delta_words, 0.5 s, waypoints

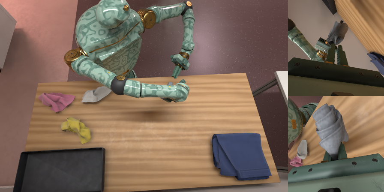R 120 914 360, -25 92 29, 86 35 -37, 11. L 187 884 477, -43 16 -89, 73 64 -24, 8. Base. Camera 1108, 0 93 36, 100 0 0

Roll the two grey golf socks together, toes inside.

R left 58 near 44 tipnear 6 cw 9 tipright 3 close 5 L right 0 open 1 B500500500
